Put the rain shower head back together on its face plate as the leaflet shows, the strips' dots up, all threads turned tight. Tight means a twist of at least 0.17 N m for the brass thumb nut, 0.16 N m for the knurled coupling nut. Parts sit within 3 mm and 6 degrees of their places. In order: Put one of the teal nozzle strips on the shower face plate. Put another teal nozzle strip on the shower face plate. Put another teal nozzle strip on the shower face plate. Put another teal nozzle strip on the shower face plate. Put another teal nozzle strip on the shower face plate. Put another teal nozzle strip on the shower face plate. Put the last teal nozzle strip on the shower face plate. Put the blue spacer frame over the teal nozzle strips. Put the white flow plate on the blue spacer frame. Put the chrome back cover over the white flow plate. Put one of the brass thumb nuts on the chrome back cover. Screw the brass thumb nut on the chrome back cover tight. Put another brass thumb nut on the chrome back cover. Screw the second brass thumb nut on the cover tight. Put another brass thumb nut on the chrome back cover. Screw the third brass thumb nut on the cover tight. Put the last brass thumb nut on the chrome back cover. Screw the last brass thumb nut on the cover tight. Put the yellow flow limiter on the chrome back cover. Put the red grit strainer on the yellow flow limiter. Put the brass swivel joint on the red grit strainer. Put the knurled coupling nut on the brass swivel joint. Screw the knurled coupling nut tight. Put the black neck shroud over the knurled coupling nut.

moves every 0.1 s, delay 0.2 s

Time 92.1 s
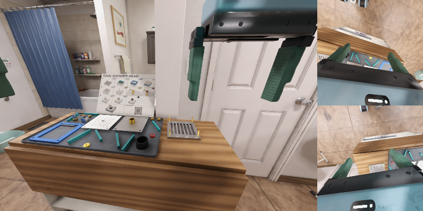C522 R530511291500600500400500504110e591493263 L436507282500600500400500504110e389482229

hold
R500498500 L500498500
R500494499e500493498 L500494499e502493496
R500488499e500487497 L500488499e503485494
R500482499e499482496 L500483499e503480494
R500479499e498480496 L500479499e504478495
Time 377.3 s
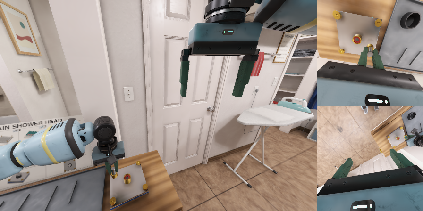C522 R530515309500600500400500504110e587496272 L455605331500600499405500468016e389557287

L512504503
L506504502
L502503501500501500500
hold
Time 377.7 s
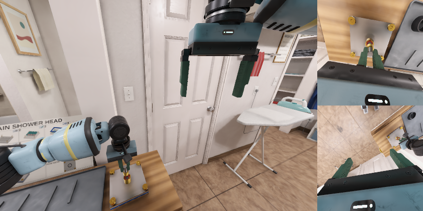C522 R530515309500600500400500504110e588496272 L465607333500600500405500469016e398558293

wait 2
L500501500
L500503499
L500505499
L500505499
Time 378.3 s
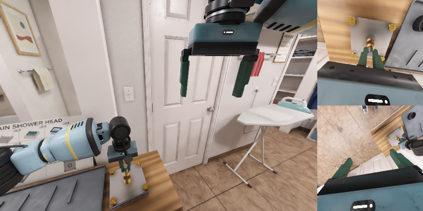C522 R530515309500600500400500504110e588496272 L465607334500600500405500470016e399559293

L500505499
L500506500
L499506500
L500505500
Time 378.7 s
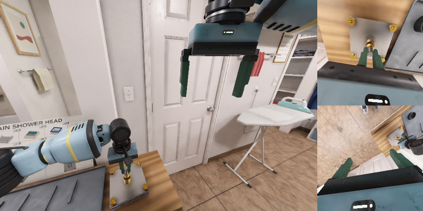C522 R530515309500600500400500504110e588496272 L465609333500600500405500470016e399560293

L500504500e499498499
L500503500
hold
L500501500
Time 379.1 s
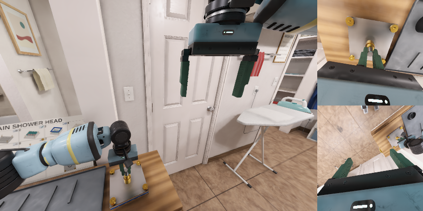C522 R530515309500600500400500504110e588496272 L465612333500600500405500470016e399561293

hold
L500500500500500500510
hold
hold
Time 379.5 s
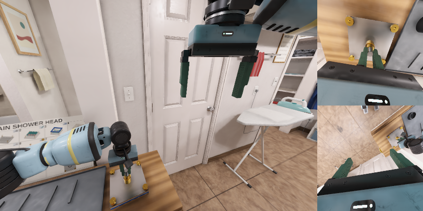C522 R530516309500600500400500504110e588497272 L465613334500600500405500470016e399561293

hold
L500489500
L497480499500500500530
L481480495501498500500
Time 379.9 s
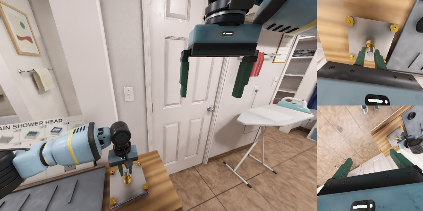C522 R530516309500600500400500504110e588497272 L465612333500600500405500470026e399561293

L461487490500497500500
L446493486500496500500
L439498484500495500500e454496464
L436500483499495500500e456495460
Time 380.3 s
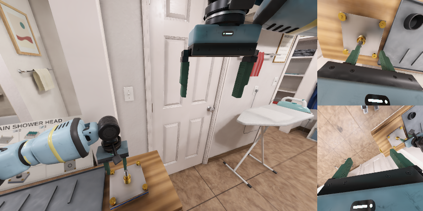C522 R530516309500600500400500504110e588497272 L453605331500600500406500467056e391558289

L437500484499495500500e460496458
L437500484500495500500
L436500483500495500500
L436500483500495500500
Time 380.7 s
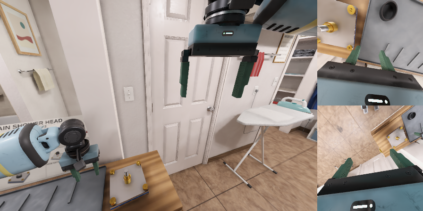C522 R530515309500600500400500504110e588496272 L426605324500600500408500460056e372556272

L437501483499495501500
L437500484499495501500
L436500484500495500500
L436500484500495500500
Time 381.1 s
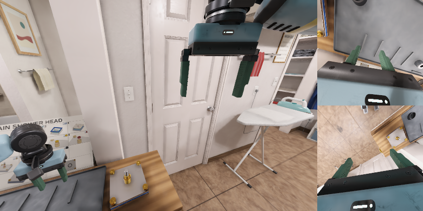C522 R530515309500600500400500504110e588496272 L398605317500600500412500453056e360555252

L436500483500495501500
L437500484500495501500
L437500484500495501500
L437501483500495500500
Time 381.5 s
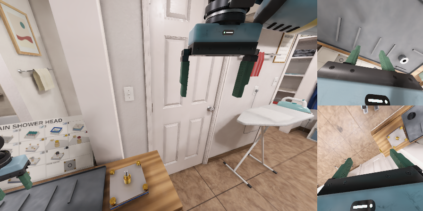C522 R530515309500600500400500504110e588496272 L374605311501600500415501447056e355553235

L436500483500495500500
L436500483500495501500
L439503485500495501500
L453516488
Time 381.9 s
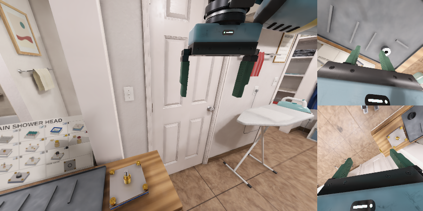C522 R530515309500600500400500504110e588496272 L342605303501600500420501440056e354551226

L469529492500498501500
L485530497
L496523499
L500515500
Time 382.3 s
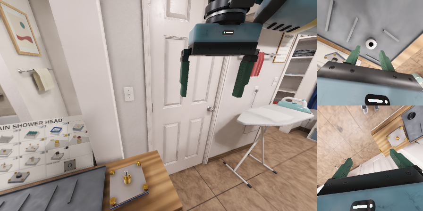C522 R530515309500600500400500504110e588496272 L324613298501600500423501437056e354551226

L500509500
hold
hold
hold
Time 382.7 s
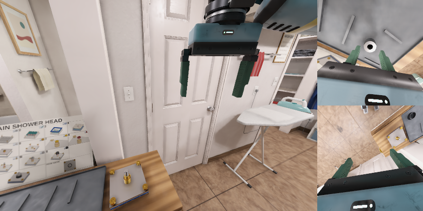C522 R530515309500600500400500504110e588496272 L324619298500600500423500437056e354552227

L500500500
L500501500
L501507500
L501512500
L501513500
L500512499
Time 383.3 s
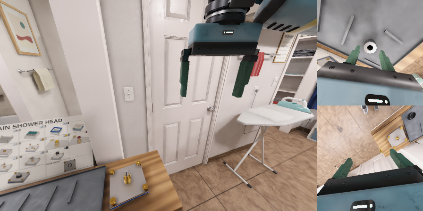C522 R530515309500600500400500504110e588496272 L324621298500600500423500437056e354552227

L500511500
L500509500
L500509500
L500509500
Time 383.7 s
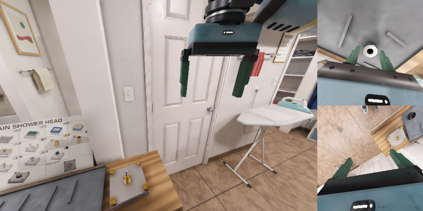C522 R530515309500600500400500504110e588496272 L324626298500600500423501437056e354553228

L501505500499500500500
hold
L500500500
L500500500500500500460
